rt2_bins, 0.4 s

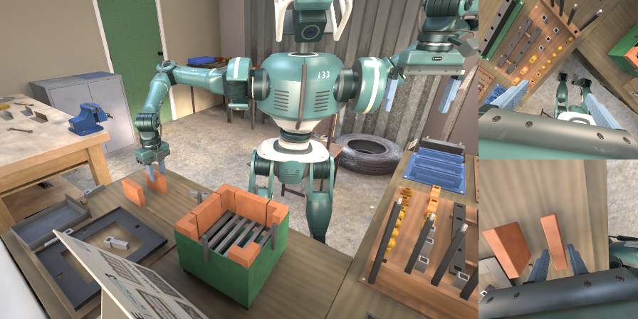R 224 -502 79, -1 -1 -100, -86 50 0, 35. L 339 241 395, 0 0 -100, 0 -100 0, 110. Base. Camera 972 -78 574, -87 -14 -48, -14 99 -2

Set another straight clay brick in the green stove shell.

0 128 128 128 128 128 128 254 128 128 128 128 128 128 0 128 128 128
